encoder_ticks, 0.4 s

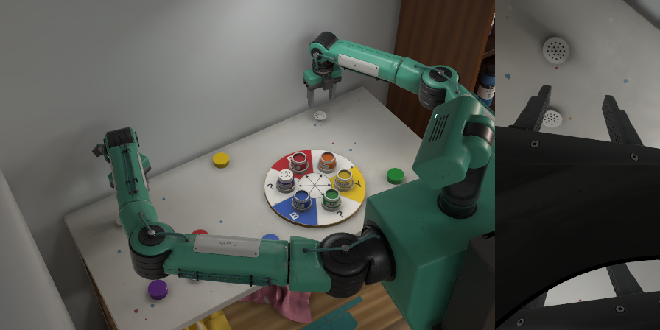R joints 90 4 -96 36 -86 86 -148, 799 -73 78, 0 0 -100, 0 -100 0, 63. L joints 96 65 -99 71 94 -87 37, 632 582 102, 0 -1 -100, 50 -86 1, 63. Torso joints 573. Base. Camera -598 686 1465, 65 -23 -73, -38 -92 -4
3071,2089,961,2457,1073,3029,366,63,3136,2785,927,2860,3117,1055,2464,63,573,0,0,2048

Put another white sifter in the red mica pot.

3072,2090,961,2458,1073,3029,366,63,3103,2768,932,2744,3119,1078,2366,63,573,0,0,2048
